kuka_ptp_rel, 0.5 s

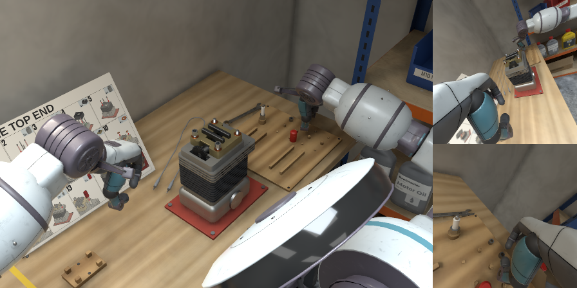R joints 40 74 6 103 41 -90 68, 647 -719 842, 0 -1 -100, 47 -88 1, 11, tips 24 36 133, 26 81 135, 8 54 93. L joints 133 39 -76 119 91 -69 23, 617 -43 1047, 1 0 -100, -49 87 0, 12, tips 24 -35 134, 26 -81 136, 9 -54 93. Torso joints 288. Base. Camera -30 322 1786, 55 -53 -65, -70 -71 -1

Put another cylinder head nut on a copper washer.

R: PTP_REL {A1 -0.11, A2 0.12, A3 -1.01, A4 -0.18, A5 -0.13, A6 0.89, A7 0.73}
R: GRIP(11.1)
